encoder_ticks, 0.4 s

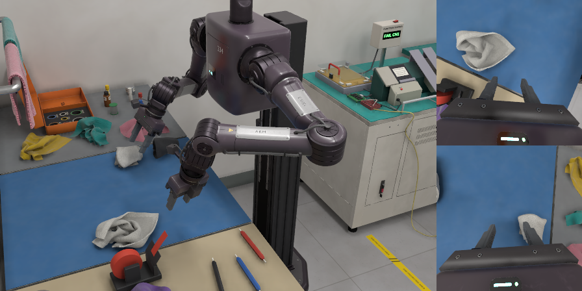R joints -5 32 -33 137 -14 -92 42, 389 -118 900, 51 -5 -86, 22 -96 19, 60. L joints -8 77 -1 127 -68 -4 49, 377 259 902, 19 -36 -91, -95 -31 -8, 51. Torso joints 733. Base. Camera 734 1334 1744, -36 -79 -50, -91 41 -1
1987,2407,1668,3605,1892,997,2526,60,1959,2926,2033,3491,1271,1999,2607,51,733,0,0,2048

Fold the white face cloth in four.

2075,2396,1569,3576,1847,978,2555,54,2336,2850,1746,3397,1103,1992,2489,45,733,0,0,2048
